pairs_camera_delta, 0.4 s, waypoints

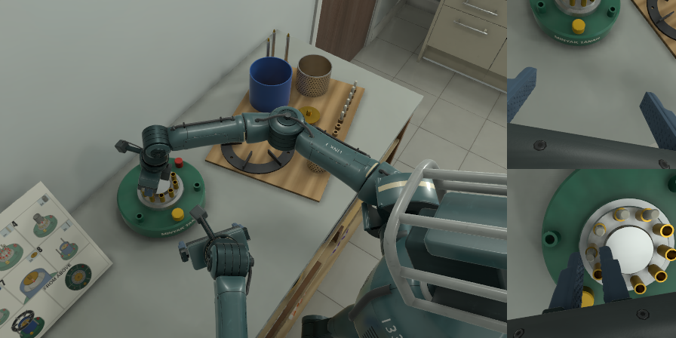R -275 50 1183, -26 54 80, 10 -81 58, 19. L -95 148 962, -25 -5 97, 93 -30 23, 110. Base. Camera 1127, 2 -59 -81

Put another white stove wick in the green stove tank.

R: position x=+54 y=-40 z=+2 | L: position x=+0 y=+0 z=+0 rotation rx=-0.2 ry=+0.0 rz=-0.7 | base forward=+0 left=+0 turn_left=+0.0
